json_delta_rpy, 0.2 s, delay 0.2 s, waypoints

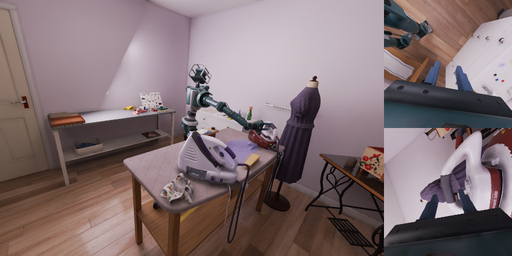R 508 -705 1103, 100 -8 1, 3 29 -96, 49. L 280 328 1118, 1 2 -100, 65 76 3, 38. Base. Camera -620 -1838 1536, 30 89 -34, 95 -29 8

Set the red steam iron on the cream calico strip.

{"right": {"position": {"x": 46.0, "y": -3.6, "z": 0.0}, "rotation": {"roll": -0.1, "pitch": 0.2, "yaw": -0.8}}, "left": {"position": {"x": -0.5, "y": 0.4, "z": 1.0}, "rotation": {"roll": -0.1, "pitch": -0.4, "yaw": 0.7}}, "base": {"forward": 0.4, "left": 0.4, "turn_left": 0.0}}
